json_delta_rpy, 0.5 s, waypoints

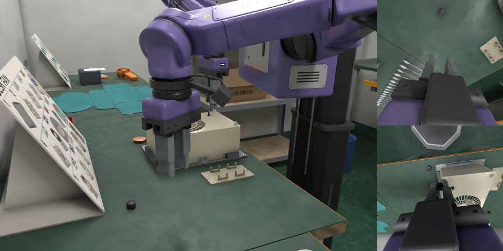R 277 54 926, 0 -1 -100, -27 96 -1, 17. L 446 456 918, 0 0 -100, -73 -68 0, 29. Base. Camera 508 963 1163, -16 -93 -32, -98 17 -1

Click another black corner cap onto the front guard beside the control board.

{"right": {"position": {"x": -2.2, "y": 10.5, "z": -2.0}, "rotation": {"roll": 0.2, "pitch": 0.3, "yaw": 0.8}, "grip": 0.00}, "left": {"position": {"x": 0.2, "y": 0.5, "z": -0.4}}, "base": {"forward": -0.1, "left": 0.0, "turn_left": 0.0}}
